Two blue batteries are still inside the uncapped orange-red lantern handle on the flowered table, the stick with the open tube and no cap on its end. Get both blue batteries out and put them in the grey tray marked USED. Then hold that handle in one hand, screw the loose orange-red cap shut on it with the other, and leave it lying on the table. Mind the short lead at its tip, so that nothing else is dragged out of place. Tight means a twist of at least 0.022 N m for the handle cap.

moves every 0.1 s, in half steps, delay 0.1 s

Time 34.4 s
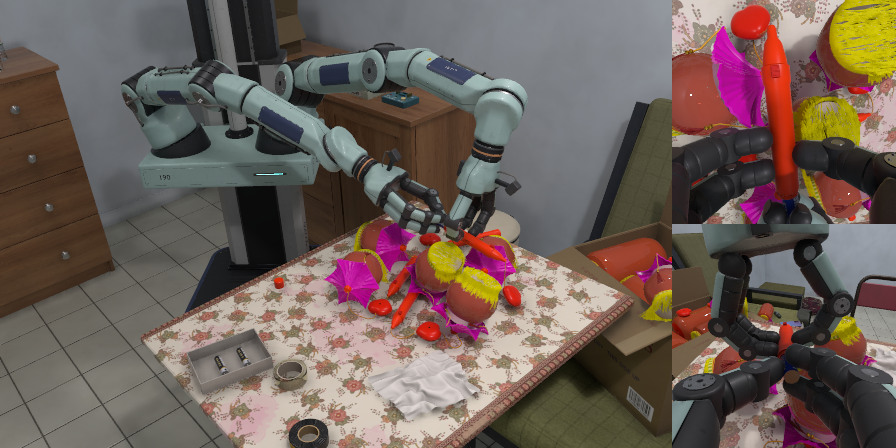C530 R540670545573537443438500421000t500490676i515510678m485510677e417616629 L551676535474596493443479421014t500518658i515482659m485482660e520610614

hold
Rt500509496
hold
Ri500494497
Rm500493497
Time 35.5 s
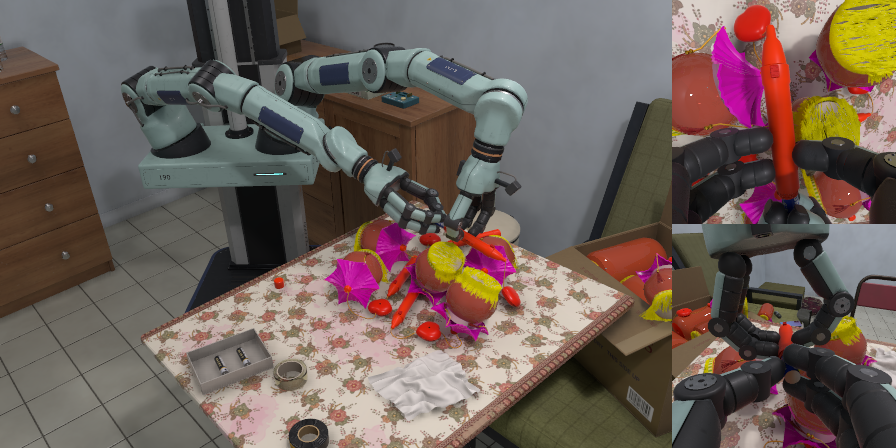C530 R540670545573537443438500421000t500491676i515508677m485510678e416616628 L551676535474596493443479421014t500518658i515482659m485482660e520610614

R483492511
R479490515
R475488520
R473486520
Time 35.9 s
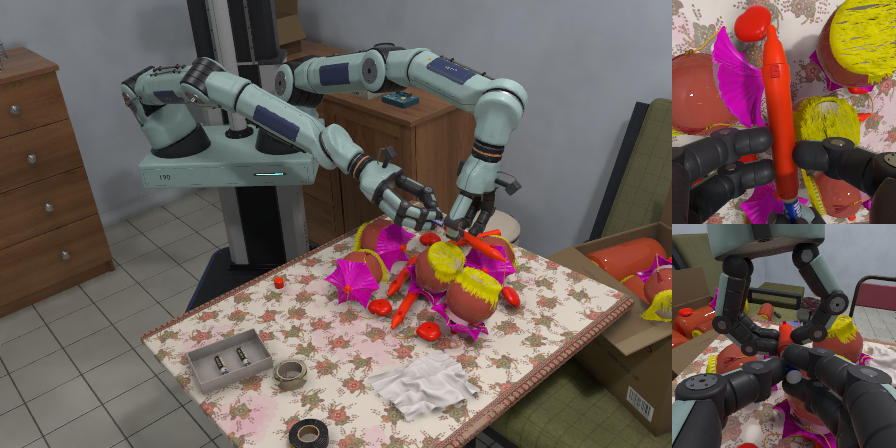C530 R536669548573537443438500421000t500492676i515508677m485508677e410611624 L551676535474596493443479421014t500518658i515482659m485482660e520610614

R462486511501502502500
R446488495503504503500 L500498500
R431488474507506505500t500509496i500493498 L504496505499504498500
R416490452509510508500 L509494508500510497500
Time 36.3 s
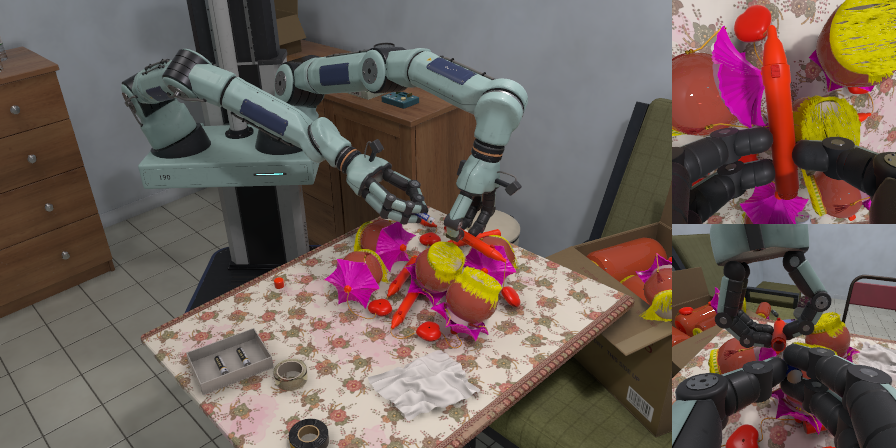C530 R527666549571539441436500423000t500492676i515508677m485508677e401604621 L551676535474596493443479421014t500518658i515482659m485482660e520609614

R411492446512510508500 L516490513498518494500
R412498443512510508500 L525490518496526493500
R412504443510510510500 L529486523497532490500
R414510447510510510500 L531486521497532490500
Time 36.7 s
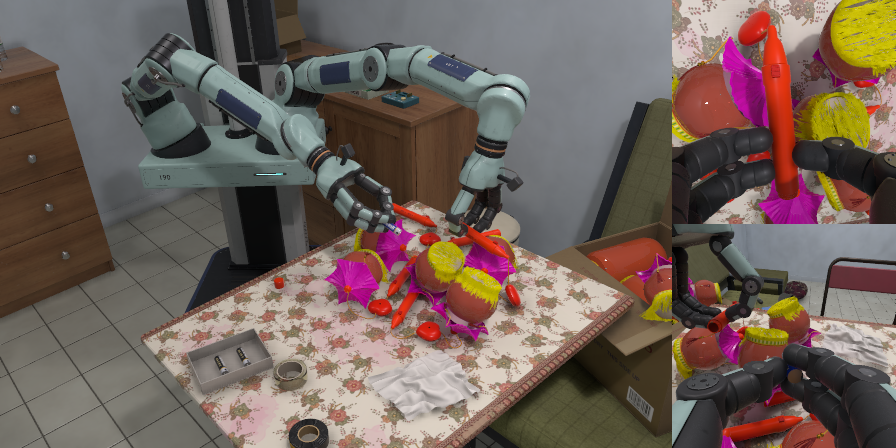C530 R508665537565547440431502428000t500492675i515508677m485508677e395594623 L556674538477597495430480431014t500518658i515482659m485482660e521609615

R424514452509510508500 L528490518498530491500
R431514458506510508500 L527496514498526491500
R436518460506508508500 L527502511498526491500
R431518458506508508500 L529504513498526491500
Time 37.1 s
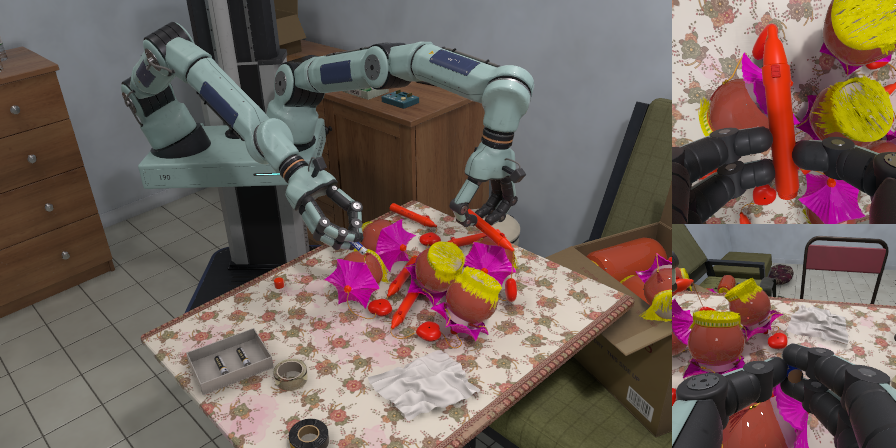C530 R492669527558554439426503432000t500492675i515508677m485508677e397590626 L562673542483598497416484448014t500518658i515482659m485482660e522609616

R426518455509510508500 L530508511498528488500
R421520451509510508500 L532510507500532487500
R418520448509510508500 L535512508498534486500
R413524445509512511500 L536514506497534487500
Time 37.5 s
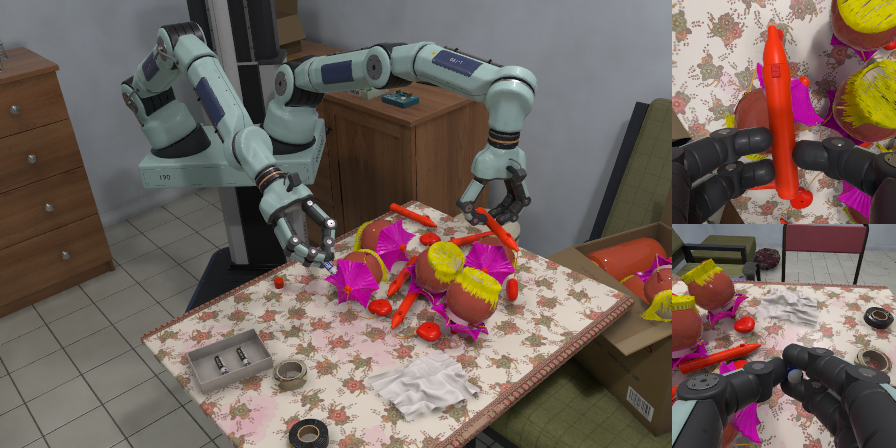C530 R476673517551560439422503437000t500492675i515508677m485508677e402592629 L569675544491600499406491469014t500518658i515482659m485482660e523609616

R415522448509512511500 L535510505496534485500
R417522447509510508500 L538512502496534485500
R413526445509510508500 L537512501494534487500e515488518
R413524445509512508500 L538512499493534488500
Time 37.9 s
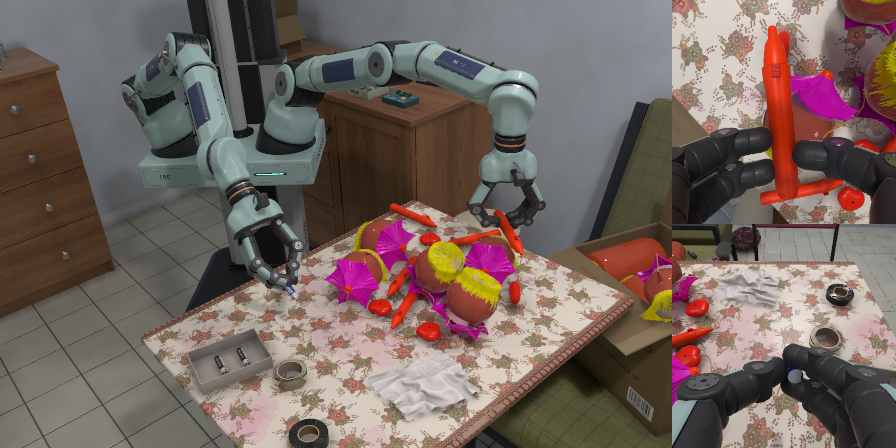C530 R458678505543568440418502444000t500492675i515508677m485508677e403600625 L577678545500600498400500494014t500518658i515482659m485482660e525607619

R417522447508512509500 L541512500493534488500
R417522447508510509500 L540512498493534488500
R421522449508510506500 L539512494490534488500
R438516460507508505500 L540512492488534489500
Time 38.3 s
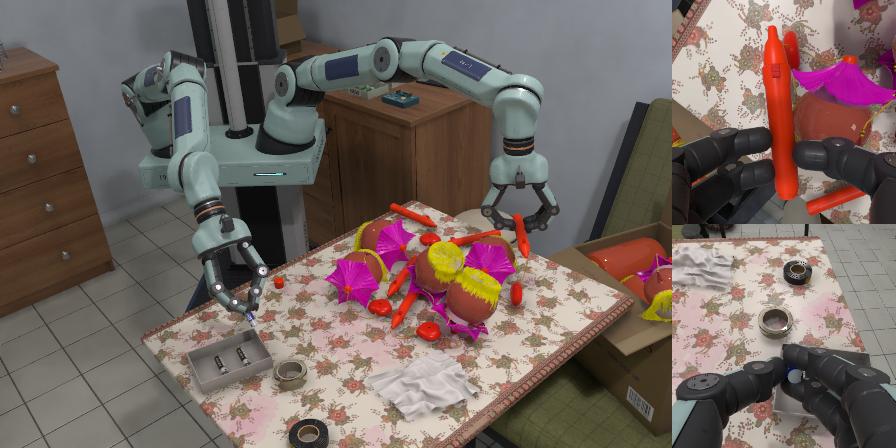C530 R440683493533574442413500450000t500492675i515508677m485508677e398611617 L586681544507599491402509519014t500518658i515482659m485482660e528606622

R460510474 L542512491488534489500
R480506485501502502500 L541514490488532489500
L539514488488532492500
L538514487488534492500
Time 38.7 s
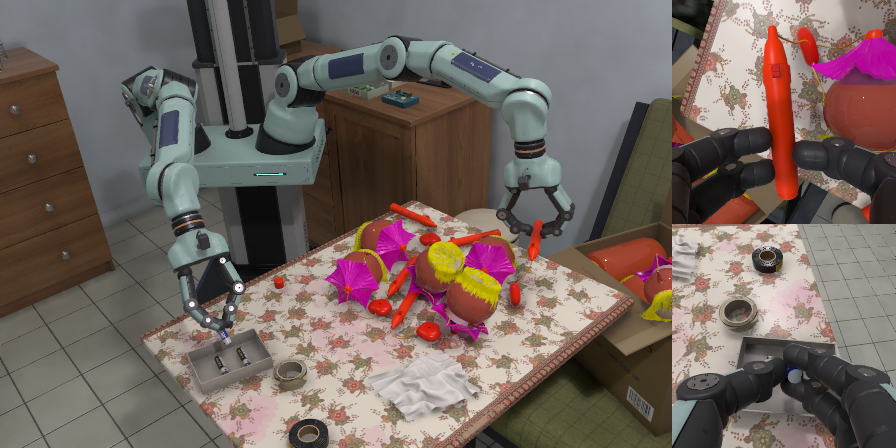C530 R432685488530577443412500453000t500493675i515508677m485508677e394616614 L594684542511598481411518541014t500518658i515482659m485482660e532609625

L538516484486534493500
L527518483483530496500
L517526483479526499500
L503532482474524503500
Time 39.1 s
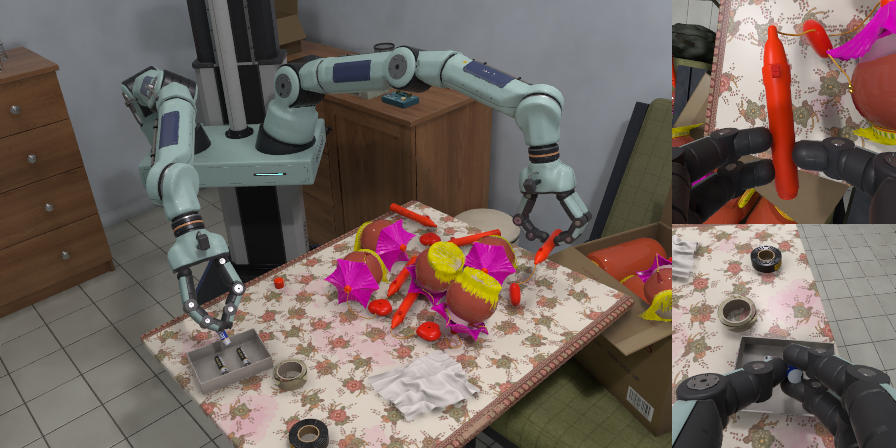C530 R432685488530577443412500453000t500493675i515508677m485508677e395616614 L601688538509595469424527559014t500518658i515482659m485482660e537616628

L492538481471520506500
L482542478469518510500
L479540478469518513500
L481538480470518514500
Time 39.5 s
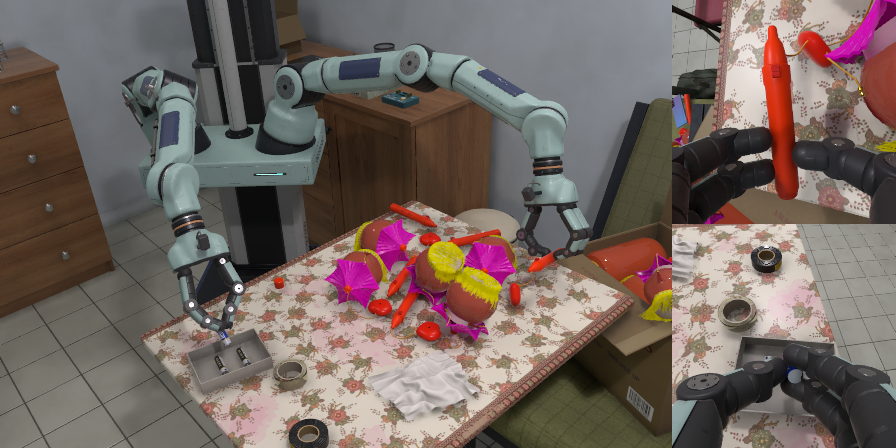C530 R432685488530576443412500453000t500493675i515508677m485508677e395616614 L599696533498587450431535564014t500518658i515482659m485482660e544619636

L485532482472514516500
L491522489474508519500
L496510495478504521500
L499502498483502517500
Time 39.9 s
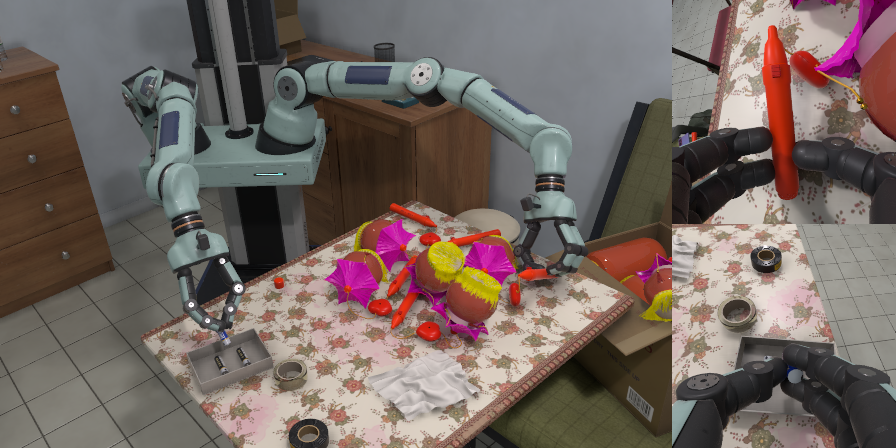C530 R432685488530576443412500453000t500493675i515508677m485508677e395616614 L596701530484575435432539562014t500518658i515482659m485482660e549631639

L498498501489502512500t500490494i500510495
L498498501
L501498502498500501500
hold
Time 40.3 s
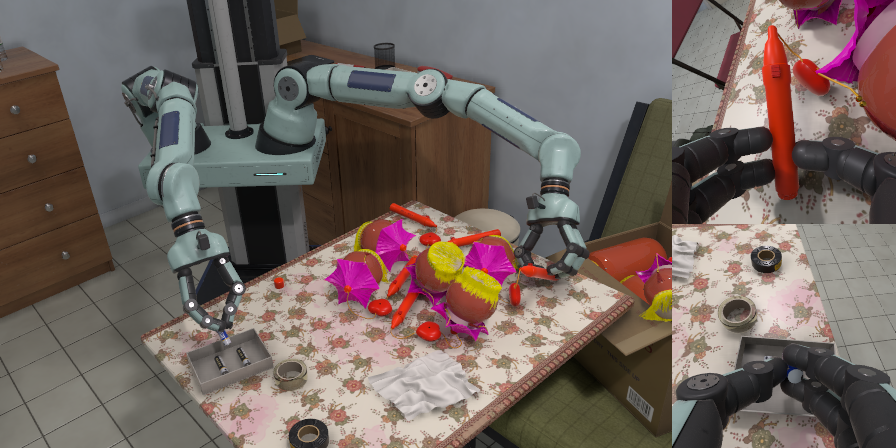C530 R432685488530576443412500453000t500493675i515508677m485508677e395616614 L596701530478569431430539561014t500518658i515481659m485482660e549635639

hold
hold
hold
hold
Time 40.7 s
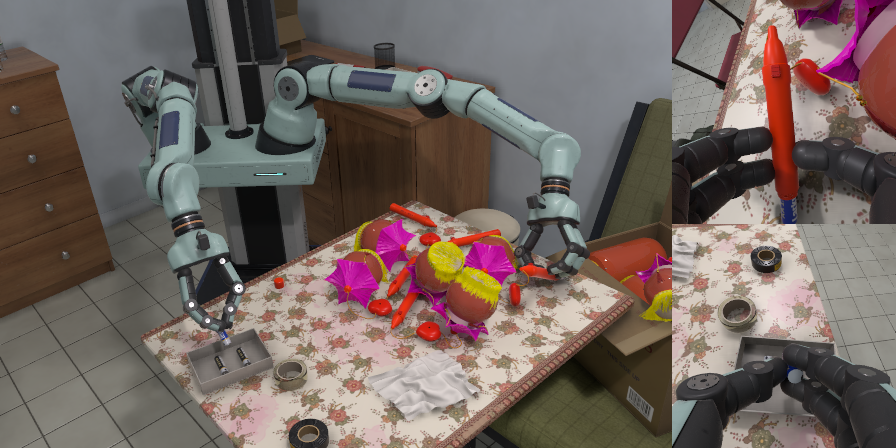C530 R432685488530576443412500453000t500493675i515508677m485508677e395616614 L596701530478569431430539560014t500518658i515481659m485482660e549635639

hold
hold
hold
hold
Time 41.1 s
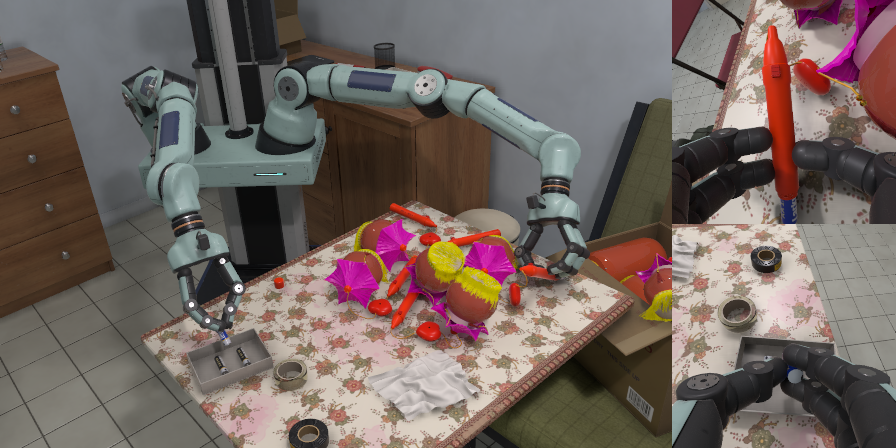C530 R432685488530576443412500453000t500493675i515508677m485508677e395616614 L596701530478569431430539560014t500518658i515481659m485482660e549635639

hold
hold
hold
hold
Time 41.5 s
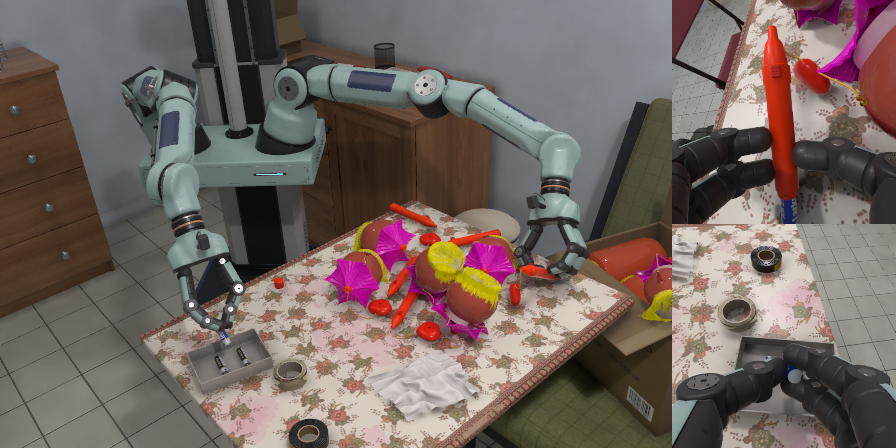C530 R432685488530576443412500453000t500492675i515508677m485508677e395616614 L596701530478569431430539560014t500518658i515481659m485482660e549635639

hold
hold
hold
hold
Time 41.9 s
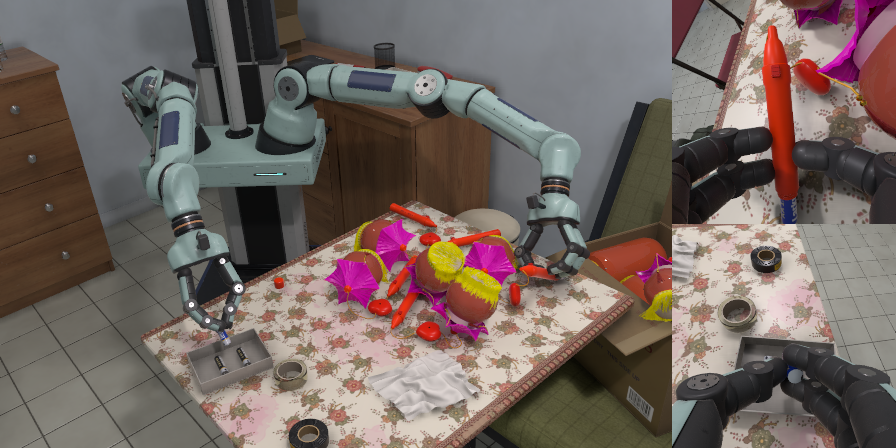C530 R432685488530576443412500453000t500493675i515508677m485508677e395616614 L596701530478569431430539560014t500518658i515481659m485482660e549635639

hold
hold
hold
hold
